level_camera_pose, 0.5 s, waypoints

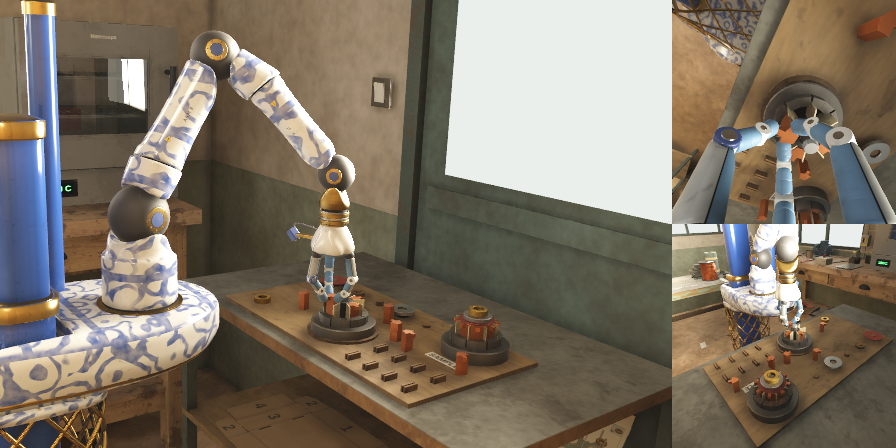R 10 485 1456, -1 100 1, 81 0 59, 17, tips 0 -15 146, 15 9 146, -15 8 146. Base. Camera 583, 1 23 97, 100 -5 0
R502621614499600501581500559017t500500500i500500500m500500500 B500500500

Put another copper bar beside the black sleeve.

R503622614500600501581500559002t500513494i484490491m515491492
